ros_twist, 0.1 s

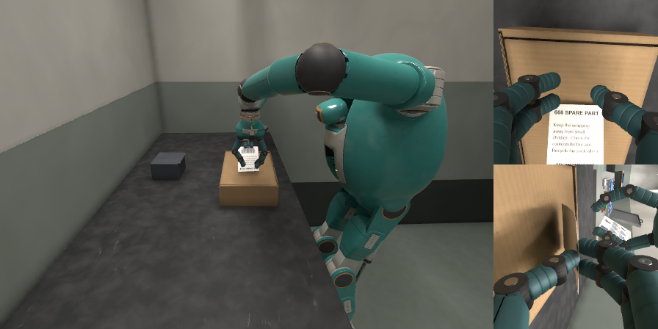R 438 -44 142, 4 94 -33, 0 33 94, 0, tips 0 -5 144, 12 9 146, -12 8 146. L 440 101 143, -1 0 -100, 100 -4 -1, 28, tips 0 23 146, 12 -22 147, -12 -22 147. Base. Camera 486 882 495, -4 -91 -42, -100 4 1

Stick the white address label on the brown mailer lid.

right_twist: {linear: {x: -0.001, y: -0.028, z: -0.084}, angular: {x: -0.40, y: 0.05, z: 0.00}}
right_gripper: {position: 0.000}
right_thumb: {thumb_x: 0.000, thumb_y: 0.000, thumb_z: 0.000}
right_index: {index_x: 0.000, index_y: 0.000, index_z: 0.000}
right_middle: {middle_x: 0.000, middle_y: 0.000, middle_z: 0.000}
left_twist: {linear: {x: -0.006, y: -0.189, z: -0.078}, angular: {x: 0.00, y: 0.00, z: 0.00}}
left_gripper: {position: 0.028}
left_thumb: {thumb_x: 0.000, thumb_y: 0.000, thumb_z: 0.000}
left_index: {index_x: 0.000, index_y: 0.000, index_z: 0.000}
left_middle: {middle_x: 0.000, middle_y: 0.000, middle_z: 0.000}
cmd_vel: {linear: {x: 0.000, y: 0.000}, angular: {z: 0.00}}
